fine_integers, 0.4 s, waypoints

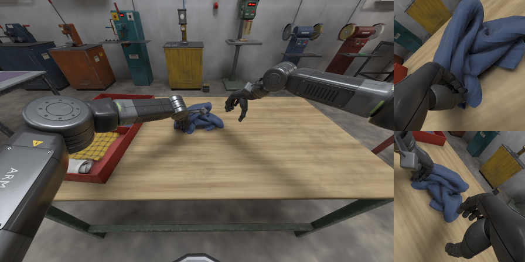R 641 -169 947, 2 7 -100, 87 50 5, 62, tips 15 8 124, 21 86 125, 4 86 125, -13 86 122, -28 88 109. L 695 50 819, 2 0 -100, -100 4 -2, 0, tips 15 -43 125, 19 -58 126, 1 -50 126, -13 -47 121, -28 -49 109. Base. Camera 164 -2 1273, 75 -1 -67, -1 -100 0
64099,-16934,94717,-15648,-27053,-1052,6241,1498,811,12448,2117,8554,12529,402,8551,12526,-1261,8595,12204,-2752,8789,10935,69515,4974,81947,-21670,22549,-230,0,1451,-4348,12500,1949,-5775,12560,140,-5022,12579,-1274,-4669,12128,-2754,-4922,10910,0,0,0

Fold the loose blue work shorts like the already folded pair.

64182,-16932,94656,-15646,-27048,-1044,6239,1504,819,12450,2114,8574,12529,406,8570,12529,-1257,8614,12205,-2742,8787,10936,69059,5229,82959,-21719,22560,-104,0,2066,-8698,9924,1978,-3296,11422,544,-3720,11894,-1276,-4670,12133,-2777,-4981,10897,-7,6,0
